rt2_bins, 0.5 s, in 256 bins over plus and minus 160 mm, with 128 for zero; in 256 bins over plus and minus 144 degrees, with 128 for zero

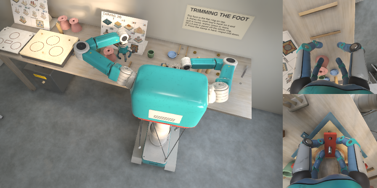R 293 -84 77, 0 1 -100, 8 100 1, 37, tips 0 -25 122, 26 0 123, 0 26 123, -25 0 122. L 353 375 185, 0 1 -100, -89 -45 0, 53, tips 0 33 123, 33 0 123, 0 -33 123, -33 0 123. Base. Camera -581 40 1256, 51 11 -86, 21 -98 0

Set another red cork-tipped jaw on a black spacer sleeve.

0 128 128 127 128 128 128 210 128 124 129 133 128 130 130 133 130 123 128 131 128 128 128 128 128 128 148 128 128 128 128 128 128 128 128 128 128 128 128 128 128 128
